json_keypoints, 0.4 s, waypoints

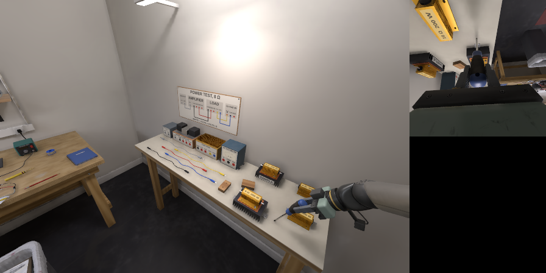R 470 -147 158, 34 52 -78, -84 55 0, 32. Base. Camera 22 163 684, 87 12 -47, 14 -99 0
{"arm": {"points": [428.9, -209.2, 252.2, 491.3, -160.9, 158.2, 447.9, -132.3, 158.4]}, "base": [0.0, 0.0, 0.000]}

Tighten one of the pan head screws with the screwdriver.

{"arm": {"points": [442.3, -187.4, 267.6, 490.1, -162.0, 157.7, 449.0, -134.5, 157.3]}, "base": [-0.2, 0.1, 0.000]}
